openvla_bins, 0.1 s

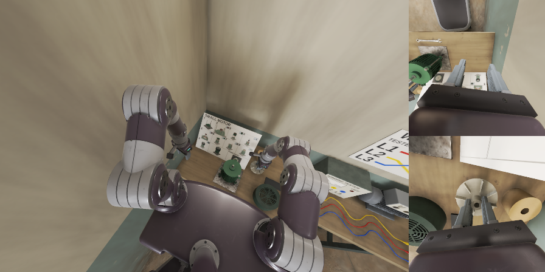R 384 213 966, 0 56 83, 16 -82 55, 24. L -113 100 757, 0 57 82, -78 -51 35, 50. Base. Camera 980, 0 -56 -83

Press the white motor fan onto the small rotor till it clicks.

128 117 112 128 128 128 38 128 128 128 128 128 128 137 128 128 128
